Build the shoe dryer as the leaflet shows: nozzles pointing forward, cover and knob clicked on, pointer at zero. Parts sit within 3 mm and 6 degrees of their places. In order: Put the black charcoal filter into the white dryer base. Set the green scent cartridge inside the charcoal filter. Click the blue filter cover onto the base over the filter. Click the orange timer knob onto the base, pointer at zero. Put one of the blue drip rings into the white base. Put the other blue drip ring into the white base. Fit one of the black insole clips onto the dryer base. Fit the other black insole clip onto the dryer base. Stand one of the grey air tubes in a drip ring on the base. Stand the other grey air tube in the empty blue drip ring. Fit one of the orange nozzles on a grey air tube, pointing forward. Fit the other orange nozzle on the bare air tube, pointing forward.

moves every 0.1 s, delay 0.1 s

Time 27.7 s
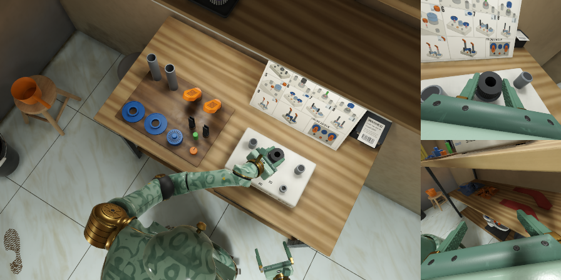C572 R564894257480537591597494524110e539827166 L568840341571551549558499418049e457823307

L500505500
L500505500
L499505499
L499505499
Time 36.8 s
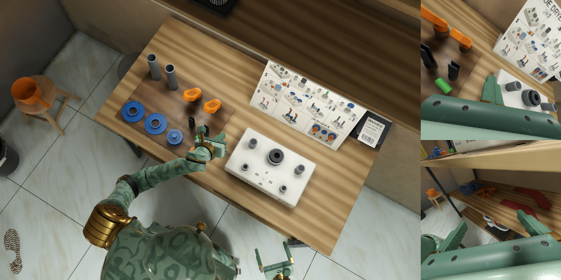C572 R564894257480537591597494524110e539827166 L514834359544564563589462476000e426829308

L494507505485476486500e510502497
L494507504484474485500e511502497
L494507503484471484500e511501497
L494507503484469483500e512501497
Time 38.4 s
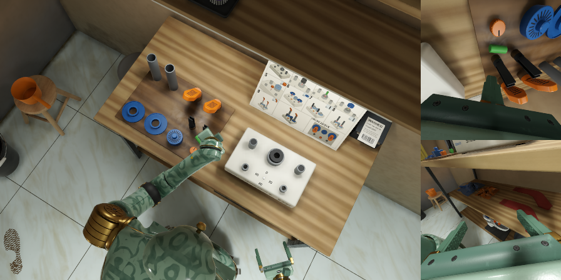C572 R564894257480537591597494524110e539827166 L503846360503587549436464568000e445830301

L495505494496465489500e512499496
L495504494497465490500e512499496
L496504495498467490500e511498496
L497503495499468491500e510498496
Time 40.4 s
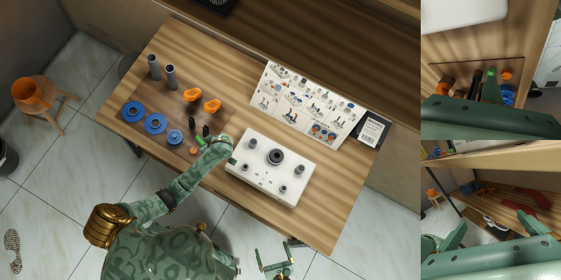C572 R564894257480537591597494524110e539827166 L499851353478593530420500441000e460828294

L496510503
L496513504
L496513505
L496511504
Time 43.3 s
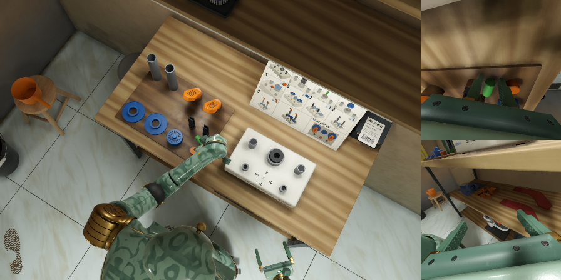C572 R564894257480537591597494524110e539827166 L495866358478593530420500441033e448829301

hold
hold
hold
L499500500500500500467
L498500500499500501500
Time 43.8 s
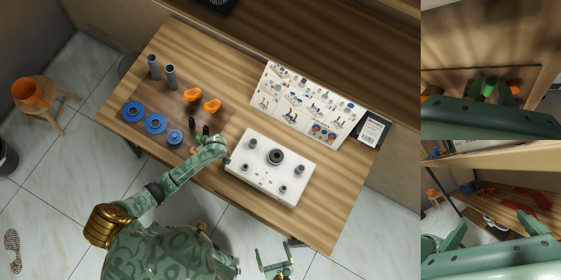C572 R564894257480537591597494524110e539827166 L495866358478593531420501441031e448829301

hold
L500499500500500500500
hold
hold
hold
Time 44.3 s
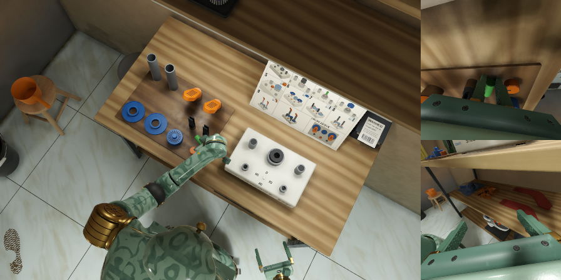C572 R564894257480537591597494524110e539827166 L494866358478593530420500441020e448829301

hold
L500492498
L502483495
L506476487
L511472479500500500500
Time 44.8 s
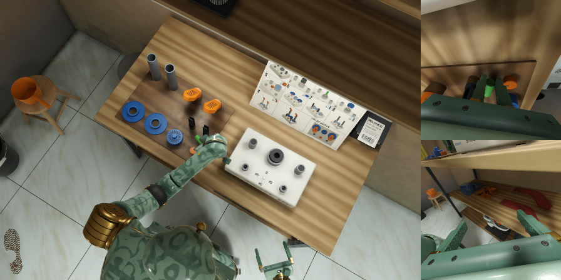C572 R564894257480537591597494524110e539827166 L495862357478593530420500441020e450830299

L518468477501502498500
L524464480503505496500e522496485
L530461488505508492500e516494496
L533462495506510489500e512493504
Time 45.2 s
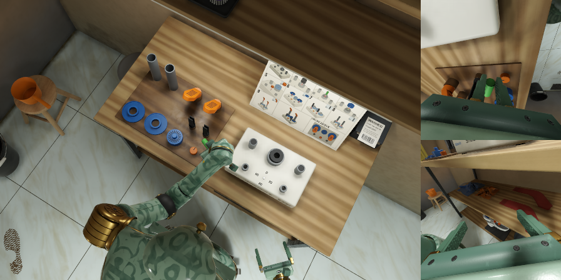C572 R564894257480537591597494524110e539827166 L503847348484593534417506445020e459829290

L533464498506510489500e509492507
L529470498505509490500e507493509
L522477499504507492500
L514485500503505494500
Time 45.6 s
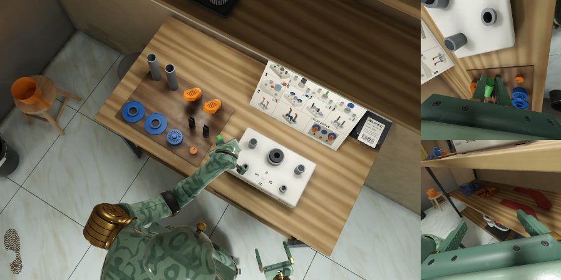C572 R564894257480537591597494524110e539827166 L516833347504591542412523458020e464826293

L507492500
L503496500
hold
hold
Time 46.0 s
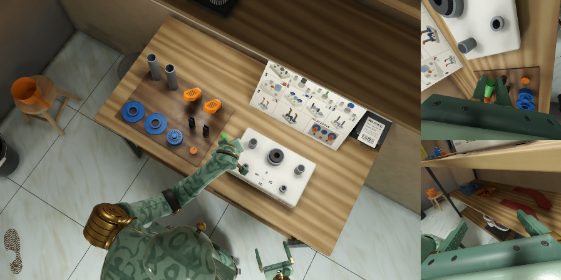C572 R564894257480537591597494524110e539827166 L519830347509590543412527461020e465825294

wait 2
L502499499501507503500
L505499499501514507500
L506498499501517508500
L507498499501517508500
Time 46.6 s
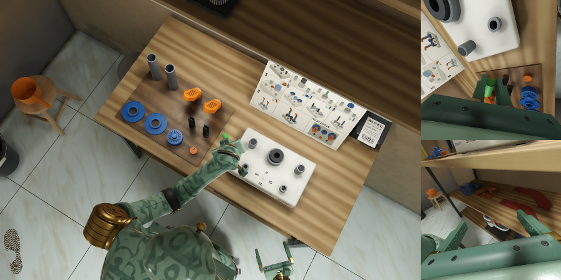C572 R564894257480537591597494524110e539827166 L520830347508590544407523470020e465824295

L507498499502517508500e497496512
L506498499502517508500e496495513
L506498499501517508500
L506498500501517508500
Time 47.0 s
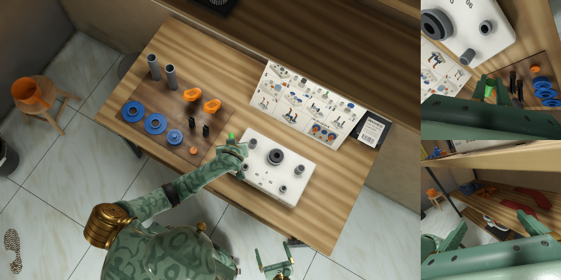C572 R564894257480537591597494524110e539827166 L523829346509589544401512495020e464823300

L507498499502518508500
L507498499502518507500
L507498499501517507500
L507498499501517508500
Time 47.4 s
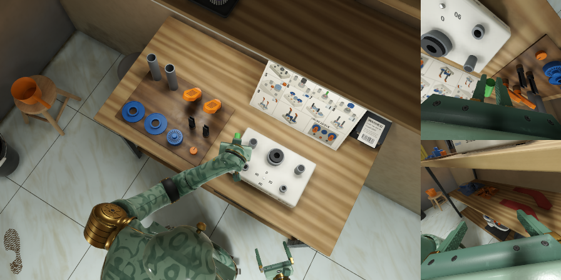C572 R564894257480537591597494524110e539827166 L527829346510589544403499525020e464820305

L507498499502517508500e498493513
L507498499502517507500e497493515
L506498500502517507500e498493513
L507498500502517507500e499492512
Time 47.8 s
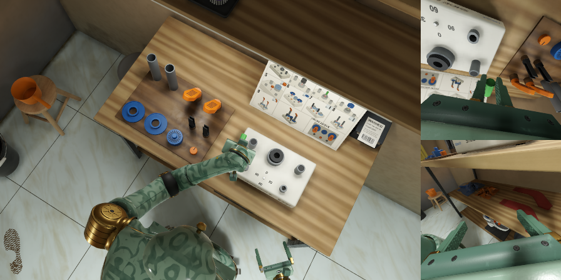C572 R564894257480537591597494524110e539827166 L529828346511589544412488546020e463818309

L507498499502517507500e498491512
L507498499502517507500
L507498499503518507500
L507498499503518507500
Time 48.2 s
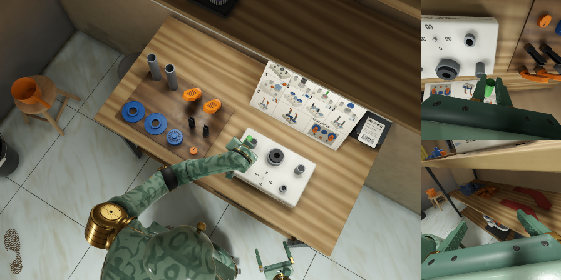C572 R564894257480537591597494524110e539827166 L532827345512589544428477566020e463814314

L508497499503518507500
L507498499502517506500
L507498499503517506500
L507498499503517506500
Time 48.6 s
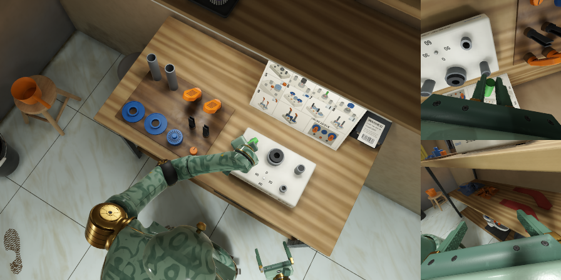C572 R564894257480537591597494524110e539827166 L536827345515588544451468581020e462811318

L508498499503517506500
L508499499503518506500
L507498499504518506500
L507498499504517506500
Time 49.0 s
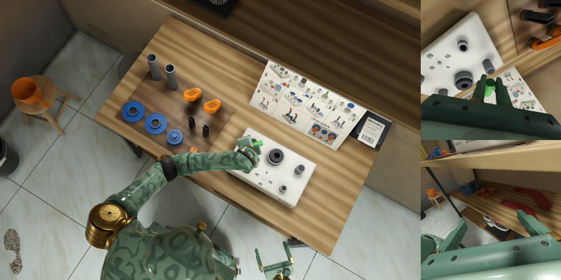C572 R564894257480537591597494524110e539827166 L539826345519588545480459589020e462807322

L508498499504517506500
L508499499505518506500
L507498499505518505500
L507498499505517505500
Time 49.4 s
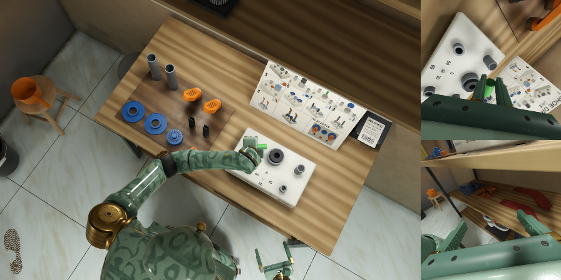C572 R564894257480537591597494524110e539827166 L542826344522586545504453588020e462804324

L507499499505517505500
L508499499505517505500
L508498499506518505500
L507499499506518505500
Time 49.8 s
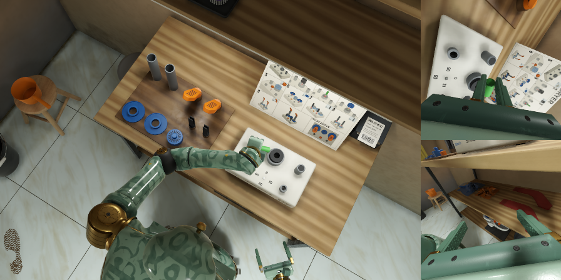C572 R564894257480537591597494524110e539827166 L546825344527585545529448580020e462802326

L507499499506517505500
L507499500506517505500
L507499499507517504500
L507499499507517504500
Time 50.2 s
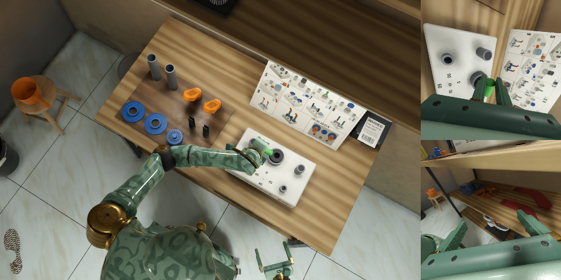C572 R564894257480537591597494524110e539827166 L549825344533583546555444562020e461799329

L507499499508517504500
L507499499508516504500
L507500499508516504500
L507500499508517504500
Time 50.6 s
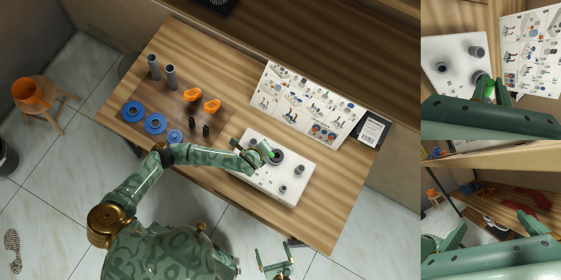C572 R564894257480537591597494524110e539827166 L553825343540579546571442539020e460797330

L507500499508517503500
L507499499509516503500
L507500499510516503500
L507500499510516503500
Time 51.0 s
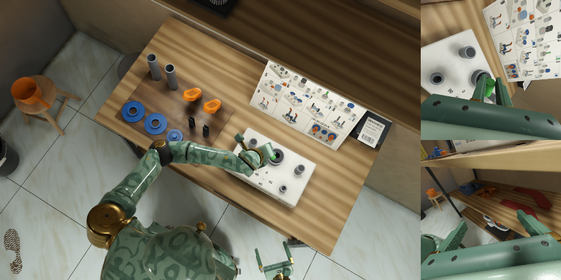C572 R564894257480537591597494524110e539827166 L555825343546576545580442516020e459796332

L506500499510516503500
L506500499510516502500
L506500499511515502500
L506500499511515502500
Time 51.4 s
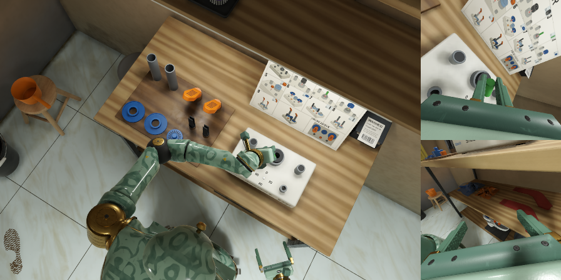C572 R564894257480537591597494524110e539827166 L558825342554571545583445487020e457794333

L507500499511515502500
L506501499512514502500
L506501499512514501500
L506501499512514501500
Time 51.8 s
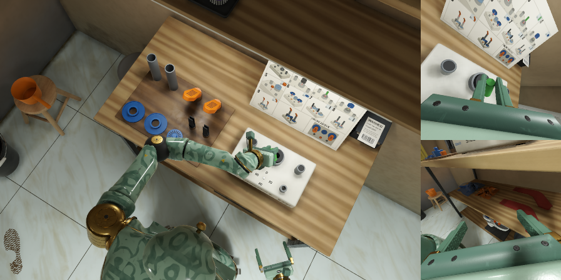C572 R564894257480537591597494524110e539827166 L561826342562565544579452460020e456792335

L505501499513514501500
L505501499513514501500
L506501499514513500500
L506501499514512500500
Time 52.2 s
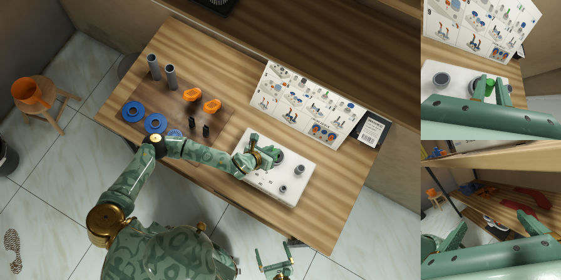C572 R564894257480537591597494524110e539827166 L564827342570558542568463437020e454791336

L505501499514512500500
L504501499514512500500
L504502499515512500500
L505502499515512499500
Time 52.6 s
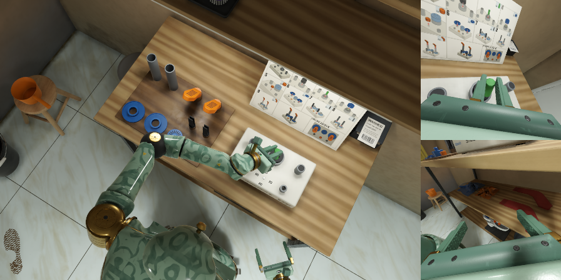C572 R564894257480537591597494524110e539827166 L566827341577549540555479419020e453790337

L505502499515511499500
L504502498515510499500
L502501499509506499500
L500500500503502499500
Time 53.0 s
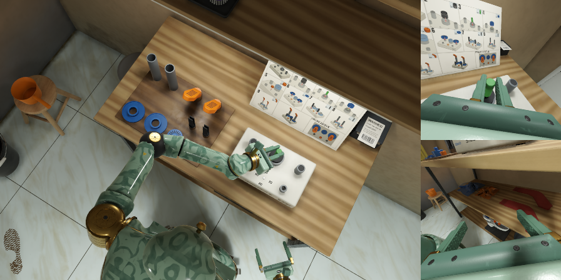C572 R564894257480537591597494524110e539827166 L568828341584539537541498409020e452790337

hold
hold
L500500499
Le497512496
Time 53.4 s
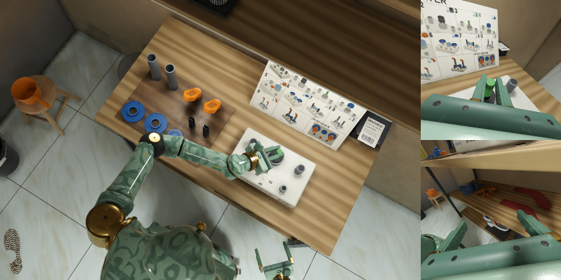C572 R564894257480537591597494524110e539827166 L568828341585537536539500408020e452791337

Le493526490
Le492534484
L499499500501500500500e493536480
Le496535477
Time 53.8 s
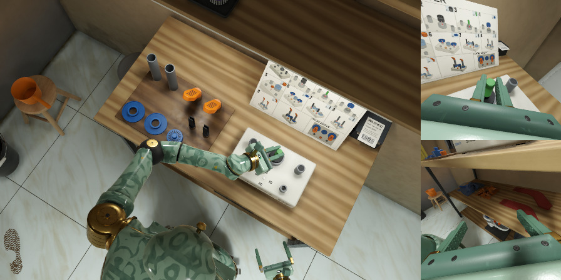C572 R564894257480537591597494524110e539827166 L568828341585538536539500408020e450799333

L500500499e498534474
Le500532471
Le503530469
Le505528467
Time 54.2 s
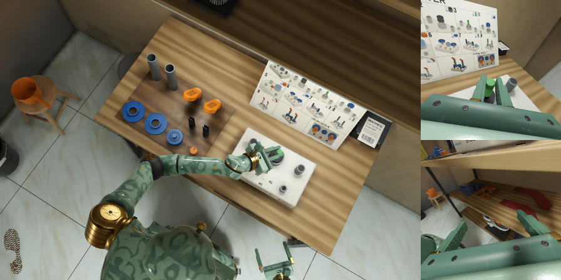C572 R564894257480537591597494524110e539827166 L568828341585538536539500408020e449813323

Le508525464
L500500500e508518470
Le504509485
hold
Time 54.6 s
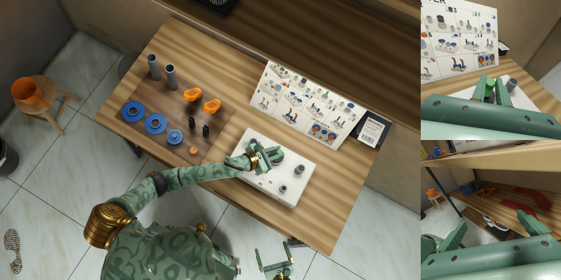C572 R564894257480537591597494524110e539827166 L568829341585538536539500408020e452824309

hold
hold
hold
L500502500
L500504500500500501500
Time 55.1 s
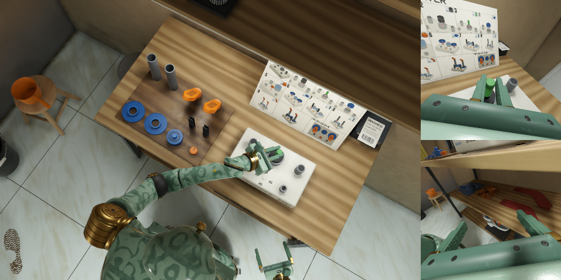C572 R564894257480537591597494524110e539827166 L569828341585537536539500408020e452824308

L500505500
L500505500
L500505500
L500505500
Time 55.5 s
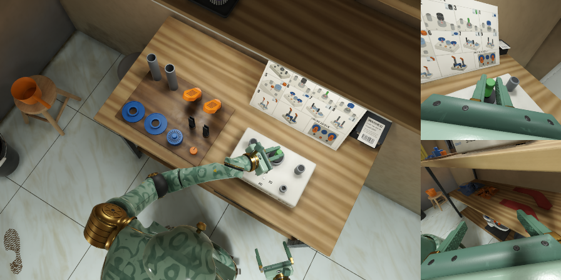C572 R564894257480537591597494524110e539827166 L569830341585538537539501408020e452824308

L500505499
L500506499
L499505500
L499505500
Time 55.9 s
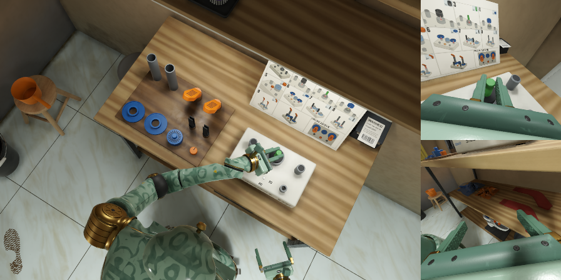C572 R564894257480537591597494524110e539827166 L569833341585538536539501408020e451824308

L499505500
L500506500
L500506500
L500505500
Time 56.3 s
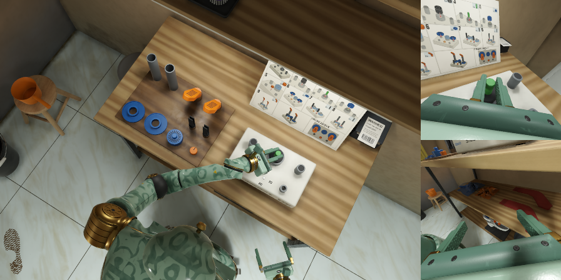C572 R564894257480537591597494524110e539827166 L569835341585538537539501408020e451825308

L500504500
L499505500
L499505499
L500505500
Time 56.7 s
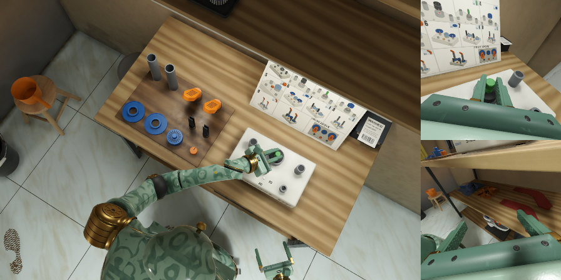C572 R564894257480537591597494524110e539827166 L569838341585538536539501408020e451825307

L500505500
L500505500
L499505500
L500505500e500502497
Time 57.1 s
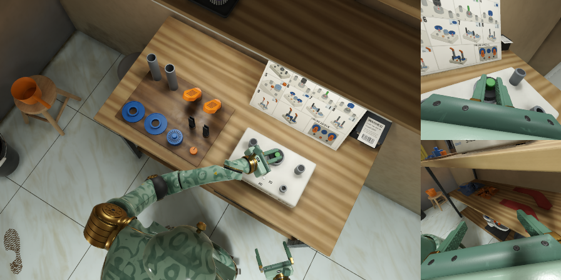C572 R564894257480537591597494524110e539827166 L569840341585538536539501408020e451825307

L500505500e501502496
L500505500e500501497
L499505500e499500499
L500500500e500500501
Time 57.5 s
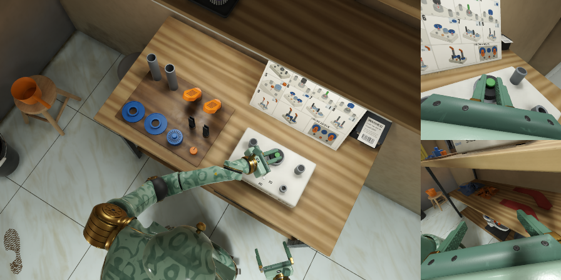C572 R564894257480537591597494524110e539827166 L569841341585537537539501408020e451826306

hold
hold
hold
hold
hold
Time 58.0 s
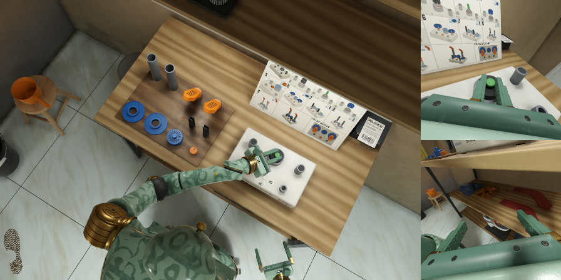C572 R564894257480537591597494524110e539827166 L569841341585538536539501408020e451826306

L499500500500500500518
hold
hold
hold
L499497499
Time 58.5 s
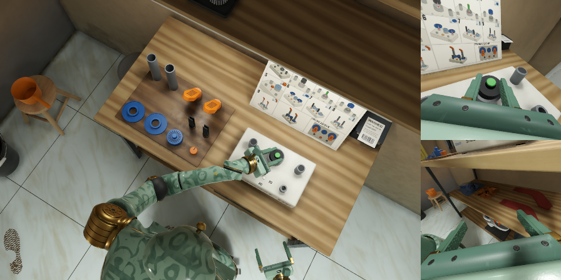C572 R564894257480537591597494524110e539827166 L569841341585538536539501408038e451826306

L494489498
L485482498499499501500
L470484500499496501500
L458489504499492501506
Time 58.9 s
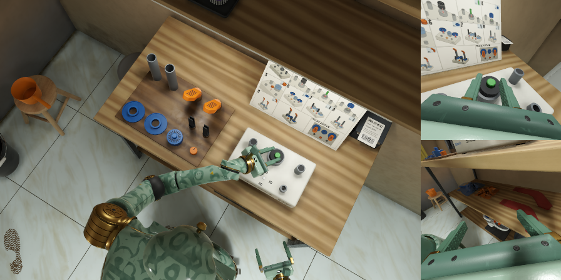C572 R564894257480537591597494524110e539827166 L562836341584539538542500409038e445827306

L450495507498489501500e467514485
L447500511498488502509e468513482
L446503514498487503500e469511482
L447505516497485503508e472509482
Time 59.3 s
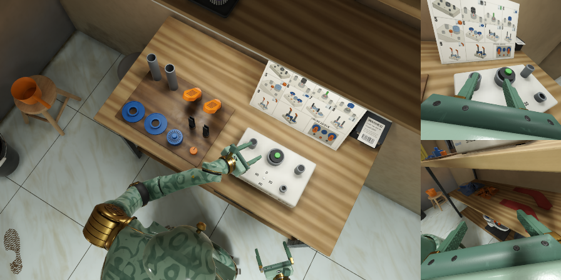C572 R564894257480537591597494524110e539827166 L542835344577542549554499416054e434832302

L447507517497484502500e473507482
L446509516497484502510e473506481
L445509515497484503500e476505479
L444510514497483503509
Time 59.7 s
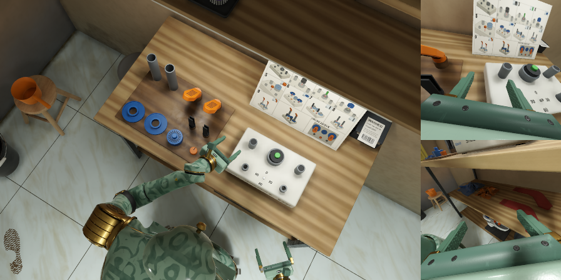C572 R564894257480537591597494524110e539827166 L517839352560548563573497432071e419835292

L445511512497483503500
L445512512497483503507
L445512512497483503500e482501479
L444512512497484503500e482500479
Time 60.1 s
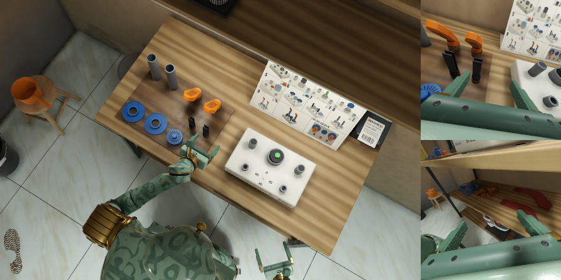C572 R564894257480537591597494524110e539827166 L496843357544553572586497449087e412836286

L445513511498485503500
L448514510498487502500
L454515510498490502500
L461514509499492502500
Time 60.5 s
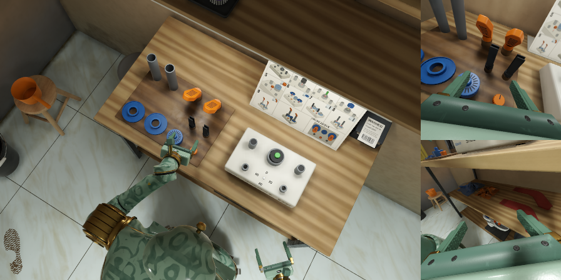C572 R564894257480537591597494524110e539827166 L474849362528557577594499467087e402835279

L473512507499494501500
L484510505499496501500
L492506503
hold
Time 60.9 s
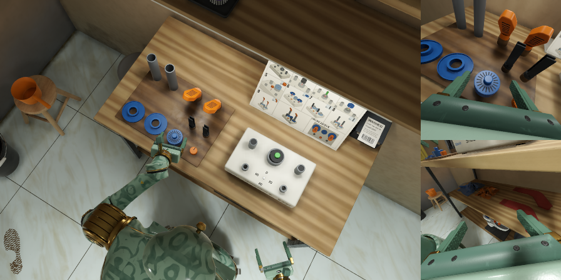C572 R564894257480537591597494524110e539827166 L464854364521559578597500474087e396832277

hold
L500500500
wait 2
L500507502501500499500
L501514504
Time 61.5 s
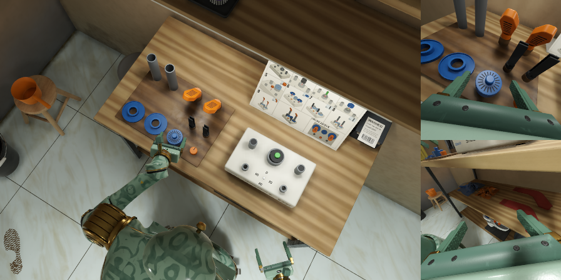C572 R564894257480537591597494524110e539827166 L463855365521558579597500474087e396832277

L501516506e504502499
L501516506
L501514505
L501511504
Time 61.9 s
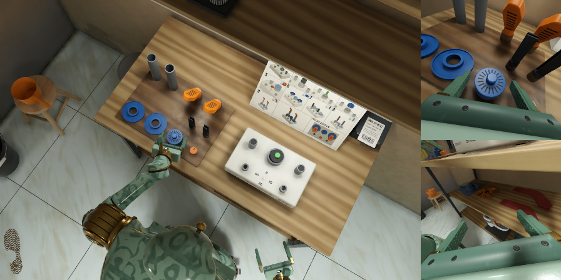C572 R564894257480537591597494524110e539827166 L464862367521558579597500474087e397833277

L500507503
L500503501500500500460
L500501501500500500460
L501501500500500500460
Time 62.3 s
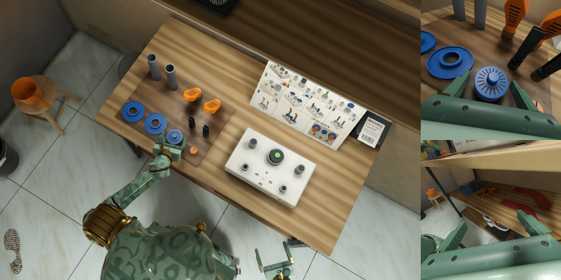C572 R564894257480537591597494524110e539827166 L464864368521558579597500474087e397833278

L500500500
hold
L500500500500500500460
L500500500500500500490
